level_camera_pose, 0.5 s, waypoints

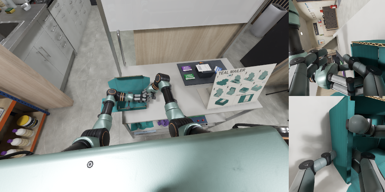R 8 725 402, -45 89 -5, -89 -45 -10, 4, tips 0 -8 142, 12 13 146, -12 13 146. L 13 654 337, 98 19 -5, -18 96 19, 35, tips 0 22 144, 12 -30 147, -12 -30 147. Base. Head -7 60. Camera 754, 0 87 49, 100 0 0
R502681350455589495411455490004t500500500i500500500m500500500 L503663334598519495482596519035t500500500i500500500m500500500 B500500500 E500500

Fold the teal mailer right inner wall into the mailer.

R502681351455589495411455490011t500497500i500503500m500503500 L503666334598520495481596518065t500530502
